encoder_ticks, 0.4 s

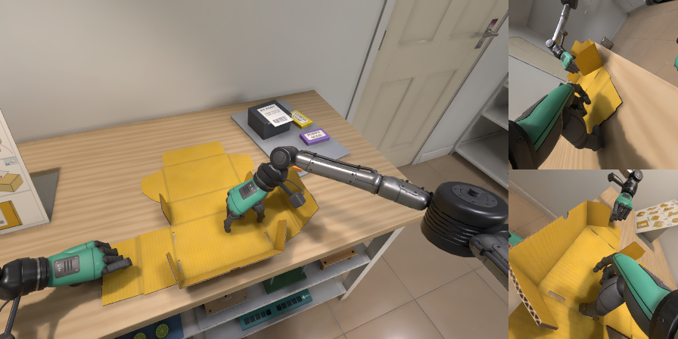R joints 76 29 -83 68 109 -62 -63, 540 -54 17, 0 0 -100, -2 100 0, 49, tips 15 3 124, 15 89 125, 7 44 74, -9 40 66, -21 39 59. L joints 39 49 -33 71 113 -73 -104, 527 264 7, 30 -31 -90, 9 95 -30, 30, tips 16 -16 107, 16 -78 107, 6 -44 75, -10 -40 66, -22 -39 59. Torso joints 284. Base. Camera 183 72 614, 64 -27 -72, -35 -94 3
2914,2383,1106,2824,3284,1345,1332,49,15,3,124,15,89,125,7,44,74,-9,40,66,-21,39,59,2491,2607,1668,2861,3331,1218,865,30,16,-16,107,16,-78,107,6,-44,75,-10,-40,66,-22,-39,59,284,0,0,2048

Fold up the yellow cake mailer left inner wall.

2912,2365,1090,2801,3269,1346,1336,55,14,2,124,13,100,124,7,44,75,-10,40,65,-21,39,59,2502,2578,1675,2812,3357,1184,829,14,14,-20,105,16,-77,107,6,-44,75,-10,-40,66,-21,-40,59,283,0,0,2048
